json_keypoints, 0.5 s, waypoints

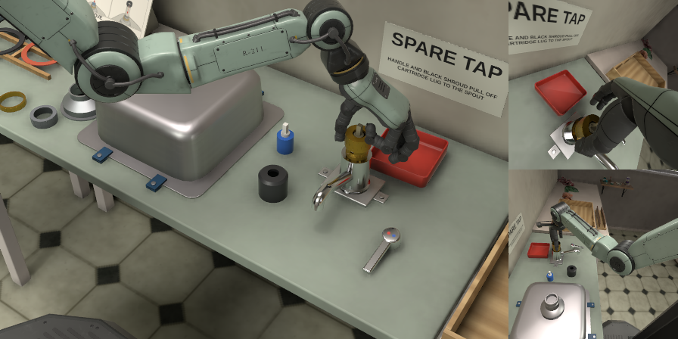R 548 -450 112, -5 13 -99, 35 -92 -14, 82, tips 23 3 149, 31 104 150, 8 104 150, -14 49 79. Camera -339 -881 974, 57 45 -69, 61 -79 -1
{"arm": {"points": [554.5, -465.6, 231.2, 530.3, -402.6, 119.7, 566.3, -496.5, 105.2], "thumb": [23.0, 3.0, 148.5], "index": [30.7, 103.7, 149.9], "middle": [7.7, 103.7, 149.7], "ring": [-13.8, 48.6, 79.3]}}

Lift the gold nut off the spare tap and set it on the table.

{"arm": {"points": [540.5, -430.9, 242.7, 522.8, -385.8, 122.9, 557.4, -475.6, 122.6], "thumb": [19.1, 8.0, 148.5], "index": [30.6, 103.1, 149.8], "middle": [8.2, 104.1, 149.7], "ring": [-13.9, 48.7, 79.2]}}
